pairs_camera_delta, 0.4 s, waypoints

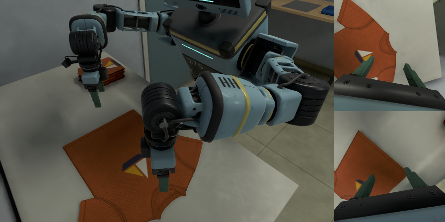R -251 -56 770, 0 73 68, -9 -68 73, 83. L -11 148 514, 0 74 67, 8 67 -74, 83. Base. Camera 1443, 0 -74 -67

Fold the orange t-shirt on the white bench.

R: position x=-40 y=+58 z=-4 rotation rx=-0.4 ry=+14.8 rz=+13.8 grip=-9 | L: position x=-37 y=+48 z=+18 rotation rx=+0.0 ry=+14.7 rz=+13.6 grip=-9 | base forward=+0 left=+0 turn_left=+0.0
